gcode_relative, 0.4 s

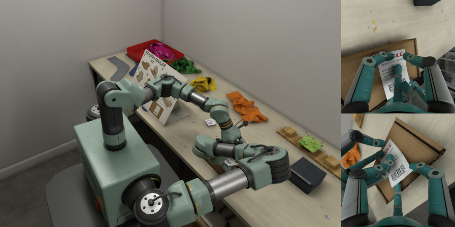R 520 -25 93, 67 5 -74, -74 -9 -67, 54, tips 0 -36 146, 31 18 146, -30 16 147. L 597 -28 90, 23 -53 -81, 32 -75 58, 25, tips 0 21 147, 18 -10 147, -18 -10 147. Base. Camera -115 -545 984, 41 65 -63, 86 -51 3

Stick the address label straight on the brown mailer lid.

T1 G91 G1 X-2.7 Y0.2 Z1.7
T1 M100 (middle) 0.3 1.2 -0.1
T2 G91 G1 X0.0 Y0.0 Z0.0 A0.0 B0.0 C0.0 S34.5
T2 M100 (index) 0.0 -1.0 0.0
T2 M100 (middle) -1.3 0.2 0.0
